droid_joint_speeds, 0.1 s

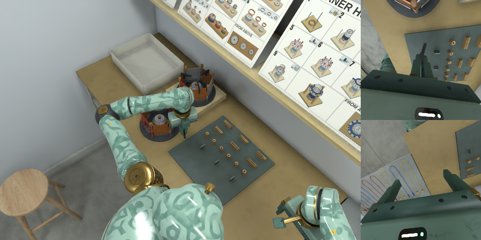R joints 133 28 -94 104 -96 116 -142, 402 -89 323, 0 0 -100, 0 100 0, 110. L joints 118 100 -99 123 138 -122 -33, 324 457 160, 1 -6 -100, 99 -16 1, 5. Torso joints 301. Base. Camera 21 -150 1169, 25 53 -81, 90 -45 -1

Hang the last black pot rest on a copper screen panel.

[-0.06, 0.00, -0.01, 0.02, -0.02, -0.04, 0.03, 0.00, 0.67, 0.44, -0.37, -0.40, 0.21, -0.74, -0.62, 1.00, 0.019, 0.000, 0.000, 0.00]
